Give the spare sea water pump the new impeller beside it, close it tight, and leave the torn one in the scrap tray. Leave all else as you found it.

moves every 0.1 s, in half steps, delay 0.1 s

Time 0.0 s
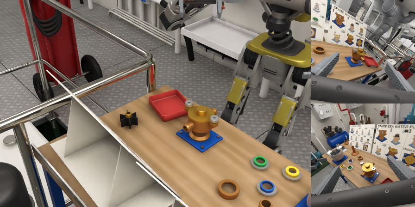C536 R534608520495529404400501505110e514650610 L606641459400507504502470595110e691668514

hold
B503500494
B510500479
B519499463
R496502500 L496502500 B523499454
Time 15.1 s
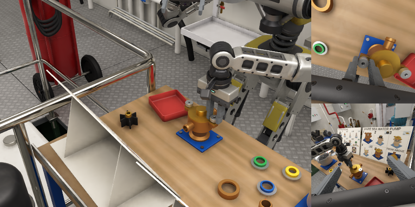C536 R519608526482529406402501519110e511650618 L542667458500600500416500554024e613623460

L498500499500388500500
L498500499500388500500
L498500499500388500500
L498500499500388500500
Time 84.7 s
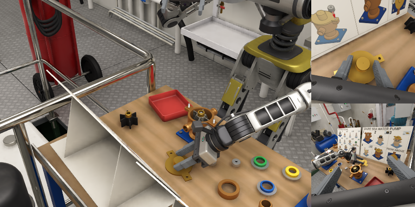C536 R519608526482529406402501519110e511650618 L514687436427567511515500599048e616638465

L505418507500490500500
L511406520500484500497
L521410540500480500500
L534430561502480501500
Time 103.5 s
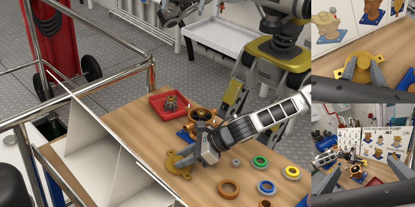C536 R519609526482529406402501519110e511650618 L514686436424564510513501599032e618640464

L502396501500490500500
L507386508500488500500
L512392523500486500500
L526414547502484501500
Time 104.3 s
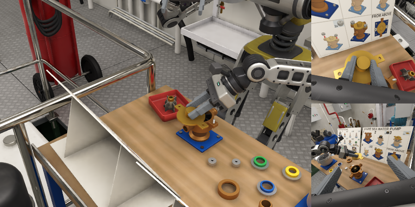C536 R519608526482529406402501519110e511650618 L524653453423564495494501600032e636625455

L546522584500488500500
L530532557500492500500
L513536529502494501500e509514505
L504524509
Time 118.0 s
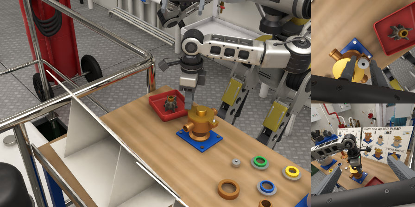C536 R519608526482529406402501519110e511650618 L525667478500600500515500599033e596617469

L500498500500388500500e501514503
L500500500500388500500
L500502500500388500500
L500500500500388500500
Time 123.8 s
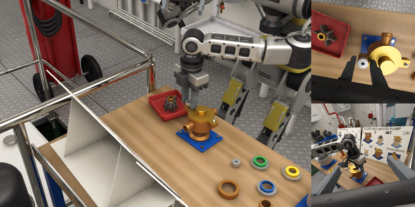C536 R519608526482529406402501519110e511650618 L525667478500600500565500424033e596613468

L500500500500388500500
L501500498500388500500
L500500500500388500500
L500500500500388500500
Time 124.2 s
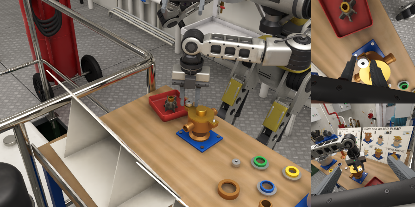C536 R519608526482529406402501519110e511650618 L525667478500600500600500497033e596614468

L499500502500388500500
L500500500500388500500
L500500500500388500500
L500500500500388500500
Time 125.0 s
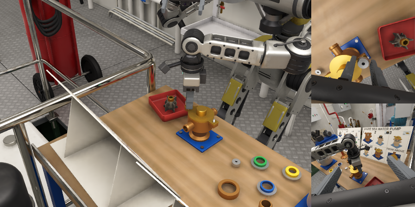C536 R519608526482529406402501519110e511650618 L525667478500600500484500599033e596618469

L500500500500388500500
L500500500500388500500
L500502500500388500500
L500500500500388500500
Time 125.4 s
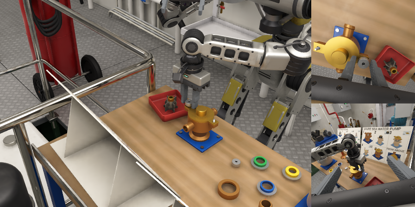C536 R519608526482529406402501519110e511650618 L525667478500600500422500563033e596619469

L500500500500388500500
L500500500500388500500
L500500500500388500500
L500500500500388500500e499516506
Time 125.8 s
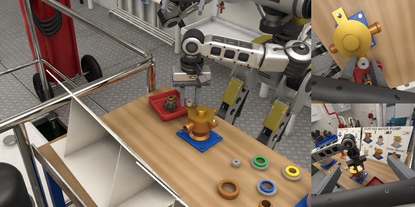C536 R519608526482529406402501519110e511650618 L525667478500600500401500485033e596621470

L500500500500388500500
L500500500500388500500
L500500500500394500500
L500500500500434500500
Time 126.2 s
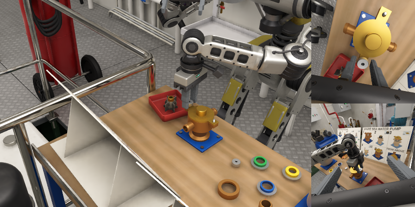C536 R519608526482529406402501519110e511650618 L525667478500600500445500417033e596624471

L500500500500476500500
L500500500
L500500500500500500467
hold
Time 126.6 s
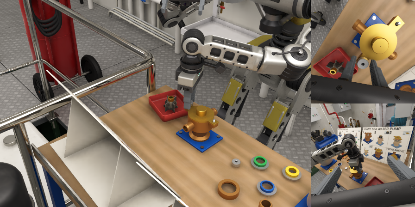C536 R519608526482529406402501519110e511650618 L525667478500600500462500407030e595625471

hold
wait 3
L500500500500546500500
L500500500500592500500
L500500500500612500500
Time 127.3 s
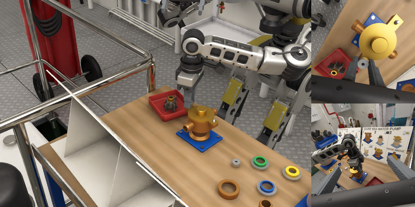C536 R519608526482529406402501519110e511650618 L525667478500600500451500413024e596624471

L500500500500612500500
L500500500500612500500
L500500500500612500500
L500500500500612500500
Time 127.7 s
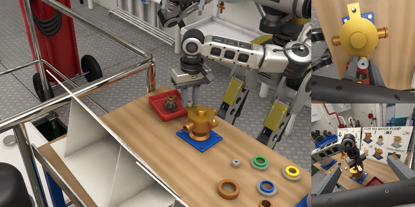C536 R519608526482529406402501519110e511650618 L525667478500600500403500477024e596621470

L500500500500612500500
L502500501500612500500
L502500501500612500500
L502500501500612500500
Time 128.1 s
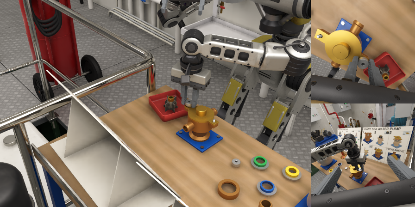C536 R519608526482529406402501519110e511650618 L525667478500600500418500557024e596619470

L503500499500612500500
L503500499500614500500
L503500499500614500500
L503500499500612500500
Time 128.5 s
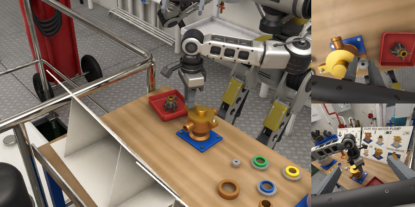C536 R519608526482529406402501519110e511650618 L524667478500600500487500599024e596617469

L503500499500612500500
L503500499500612500500
L501500498500612500500
L501500498500612500500
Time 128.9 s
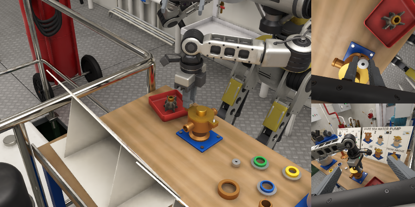C536 R519608526482529406402501519110e511650618 L525667478500600500565500576024e596616469

L501500498500612500500
L501502498500612500500
L501502498500612500500
L501502498500612500500
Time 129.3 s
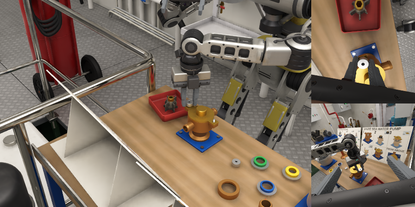C536 R519608526482529406402501519110e511650618 L525667478500600500600500504024e596614469

L501502498500612500500
L501502498500612500500
L501502498500612500500
L501502498500612500500
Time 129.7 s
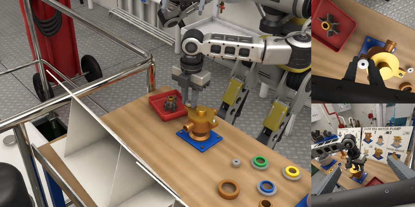C536 R519608526482529406402501519110e511650618 L525667478500600500570500429024e596613468

L501502498500604500510
L499502497500566500508
L498500499500524500500
L499498502
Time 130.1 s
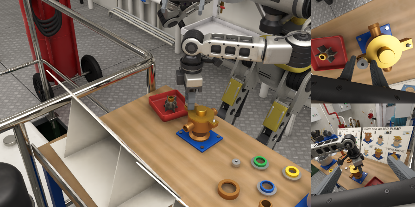C536 R519608526482529406402501519110e511650618 L525667478500600500507500400032e596612468

L499498502500492500500
L500500500500454500500
L499500502500412500500e502510501
L500500500500392500500
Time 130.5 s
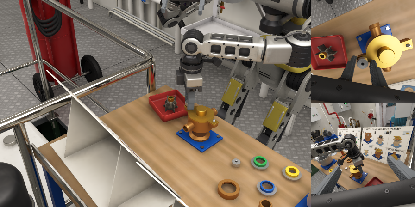C536 R519608526482529406402501519110e511650618 L525667478500600500529500404032e596613468

L500500500500388500500
L500500500499388502500
L499500502500388500500
L500500500500388500500
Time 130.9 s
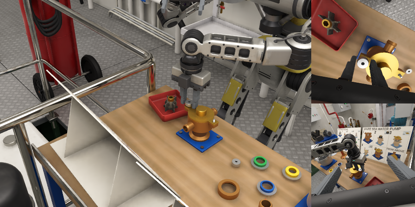C536 R519608526482529406402501519110e511650618 L525667478500600500585500448032e596614468

L500500500500388500500
L500500500500388500500
L500500500500388500500
L500500500500388500500
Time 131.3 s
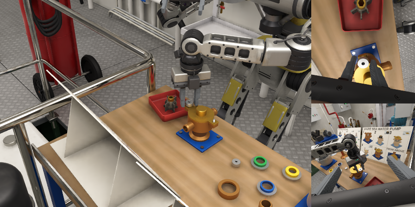C536 R519608526482529406402501519110e511650618 L525667478500600500593500538032e596615469

L500500500499388502500
L500500500499388502500
L500500500500388500500
L500500500500388500500e501512503
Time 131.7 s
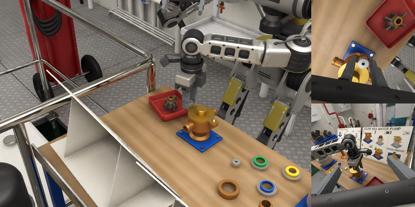C536 R519608526482529406402501519110e511650618 L525667478500600500544500590032e596616469

L500500500500388500500
L502500501500388500500
L500500500500388500500
L500500500500388500500
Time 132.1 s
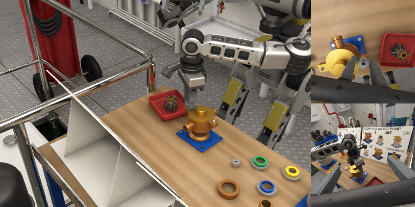C536 R519608526482529406402501519110e511650618 L525667478500600500463500593032e596618469

L500500500500388500500
L500500500500388500500
L500500500500388500500
L500500500500388500500
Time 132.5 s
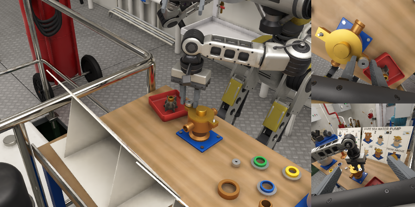C536 R519608526482529406402501519110e511650618 L525667478500600500407500536032e596620470

L500500500500388500500
L500500500500388500500e499516506
L500500500500388500500
L500500500500388500500
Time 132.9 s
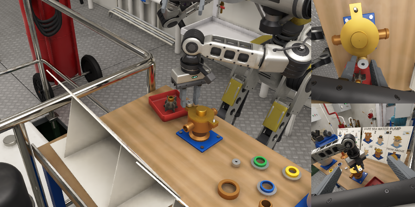C536 R519608526482529406402501519110e511650618 L525667478500600500416500446032e596623471

L500500500500396500500
L500500500500434500500
L500500500500476500500
L500500500500496500500
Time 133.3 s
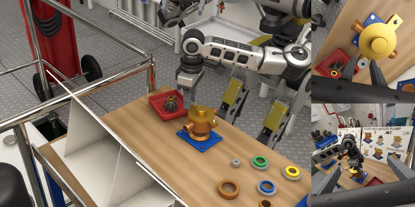C536 R519608526482529406402501519110e511650618 L525667478500600500460500408032e596624471

L500500500500500500467
hold
hold
hold
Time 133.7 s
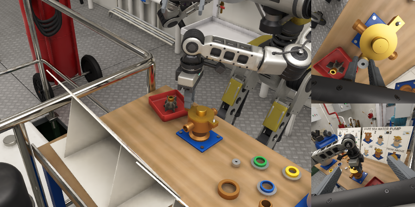C536 R519608526482529406402501519110e511650618 L525667478500600500462500407025e596624471

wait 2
L500500500500546500500
L500500500500592500500
L500500500500610500500
L500500500500612500500
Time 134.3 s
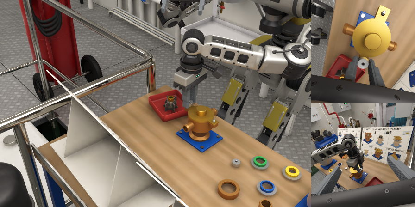C536 R519608526482529406402501519110e511650618 L525667478500600500427500432025e596623471

L500500500500612500500
L500500500500612500500
L500500500500612500500
L500500500500612500500
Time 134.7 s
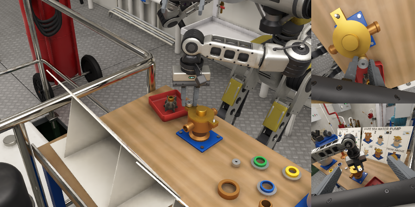C536 R519608526482529406402501519110e511650618 L525667478500600500400500508025e596621470

L502500501500612500500
L502500501500614500500
L503500499500614500500
L503500499500612500500
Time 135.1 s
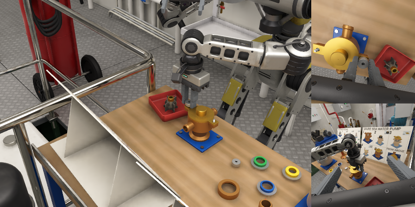C536 R519608526482529406402501519110e511650618 L525667478500600500439500580025e596618469

L503500499500612500500
L503500499500612500500
L503500499500612500500
L503500499500612500500
